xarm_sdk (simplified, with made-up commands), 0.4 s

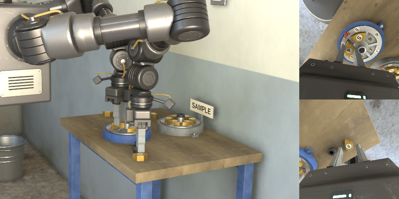R 368 -277 45, 0 0 -100, -45 -89 0, 41. L 413 -68 65, 0 0 -100, 90 44 0, 25. Base. Camera -367 -1484 500, 52 83 -22, 85 -53 3
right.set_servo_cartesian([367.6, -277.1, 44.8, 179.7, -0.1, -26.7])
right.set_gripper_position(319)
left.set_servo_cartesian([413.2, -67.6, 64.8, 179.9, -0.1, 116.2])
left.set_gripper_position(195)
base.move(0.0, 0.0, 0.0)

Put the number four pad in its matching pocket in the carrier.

right.set_servo_cartesian([367.6, -276.9, 44.8, 179.7, 0.0, -26.6])
left.set_servo_cartesian([413.0, -66.5, 51.5, 179.9, -0.1, 116.3])
left.set_gripper_position(149)
